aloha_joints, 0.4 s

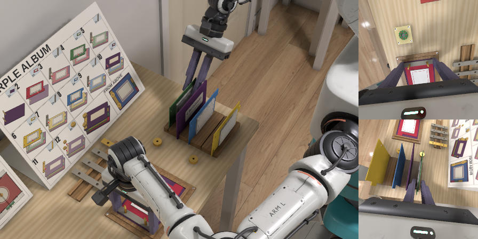R joints 105 13 -110 82 -56 50 -38, 493 90 902, 0 50 -86, 100 6 4, 18. L joints 106 84 -110 104 91 -86 -67, 388 468 843, 0 0 -100, 100 6 0, 99. Torso joints 291. Base. Camera -36 867 1915, 37 -51 -77, -80 -59 0
[1.856, 1.472, -1.921, 1.816, 1.580, -1.501, -1.176, 0.77, 1.835, 0.235, -1.914, 1.432, -0.982, 0.877, -0.658, 0.14, 0.291, 0.000, 0.000, 0.000]

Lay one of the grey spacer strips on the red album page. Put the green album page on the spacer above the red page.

[1.856, 1.472, -1.921, 1.816, 1.580, -1.500, -1.175, 0.87, 1.834, 0.236, -1.913, 1.431, -0.982, 0.878, -0.659, 0.00, 0.291, 0.000, 0.000, 0.000]
